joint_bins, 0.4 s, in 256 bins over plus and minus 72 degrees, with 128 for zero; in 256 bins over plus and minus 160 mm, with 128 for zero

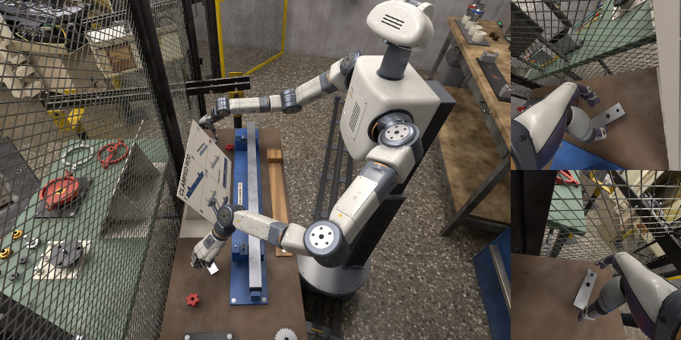R joints 39 24 -24 58 9 -62 43, 699 -375 32, -1 0 -100, 86 -51 -1, 96, tips 15 -11 123, 24 104 125, 7 106 126, -10 40 66, -21 39 59. L joints 59 44 -84 80 31 -64 88, 637 325 36, 0 0 -100, -83 -56 0, 50, tips 15 -15 124, 23 -80 125, 7 -80 125, -10 -40 66, -21 -39 60. Torso joints 835. Base. Camera 485 804 985, -2 -69 -72, -100 2 1

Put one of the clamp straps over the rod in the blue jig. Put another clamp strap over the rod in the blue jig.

128 128 128 127 128 129 128 255 128 128 128 128 128 128 128 128 128 128 128 128 128 128 128 127 127 128 127 128 129 128 133 128 128 128 128 128 128 128 128 128 128 128 128 128 128 128 128 128 128 128
